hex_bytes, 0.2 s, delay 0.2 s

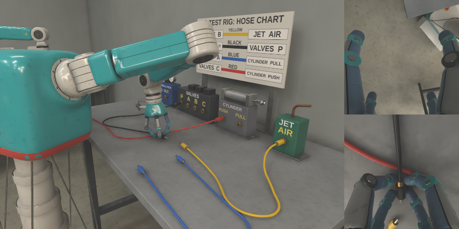R -54 371 888, 12 99 -8, 98 -11 13, 22, tips 0 -18 123, 14 0 123, 0 18 124, -21 0 124. L -632 215 1255, 0 100 0, 90 0 -44, 126, tips 0 73 123, 73 0 123, 0 -73 123, -73 0 123. Base. Camera 385, 0 31 95, 100 1 0

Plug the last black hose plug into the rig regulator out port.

7FE8047F3800800800FFF80088F79371B80074B8006EE76192580075D800800800800800800000800800800800800800800800800800800800800800800
